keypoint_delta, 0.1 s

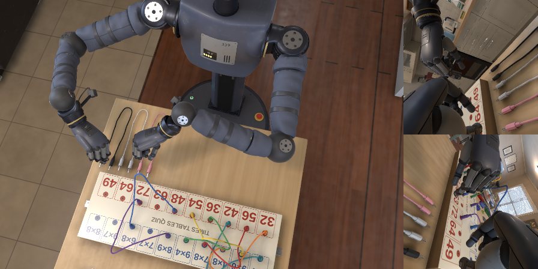R -341 1173 389, -7 87 -49, 86 -20 -48, 9, tips 15 30 124, 15 64 126, 7 44 74, -10 40 66, -21 39 59. L -200 1185 398, -15 88 -46, 99 17 0, 9, tips 15 -30 124, 15 -64 125, 6 -44 74, -10 -40 66, -22 -39 60. Base. Camera 1291, -1 93 37, 100 1 0

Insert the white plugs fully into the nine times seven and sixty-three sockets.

R498538541483478468497482476t500500500i500500500m500500500r500501500l500500500 L467535526499478462491481473t500500500i500500500m500500500r500501500l500499500 B500500500
